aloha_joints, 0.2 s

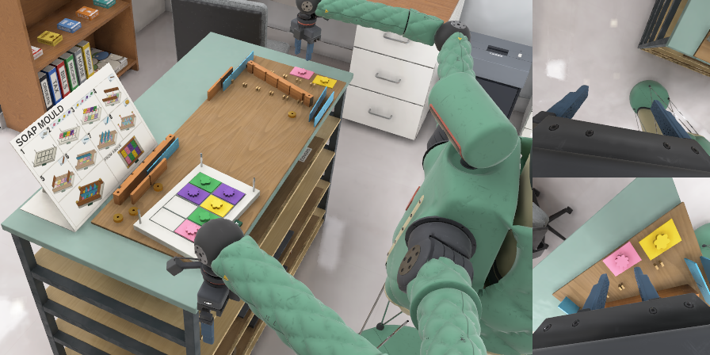R joints 103 86 -97 94 -89 96 -53, 644 -746 95, 0 0 -100, -88 47 0, 45. L joints 23 116 -8 128 119 -88 30, 467 507 264, 0 0 -100, 0 -100 0, 110. Torso joints 515. Base. Camera 202 1159 1289, 20 -70 -68, -95 -32 5
[0.405, 2.017, -0.140, 2.230, 2.073, -1.543, 0.530, 1.00, 1.792, 1.504, -1.688, 1.648, -1.547, 1.667, -0.932, 0.41, 0.515, 0.000, 0.000, 0.000]

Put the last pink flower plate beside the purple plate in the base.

[0.406, 2.017, -0.140, 2.229, 2.073, -1.543, 0.530, 1.00, 1.765, 1.508, -1.696, 1.648, -1.558, 1.633, -0.938, 0.41, 0.515, 0.000, 0.000, 0.000]
